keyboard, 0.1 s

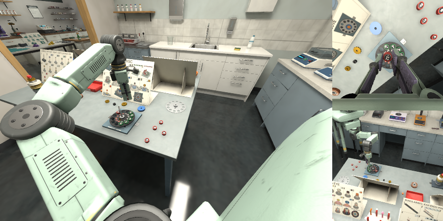R -216 331 520, 0 100 0, 39 0 -92, 22. Base. Head -34 40. Camera 492, 0 64 76, 100 0 0

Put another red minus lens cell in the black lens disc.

> a10 r1 s3 e8 x22
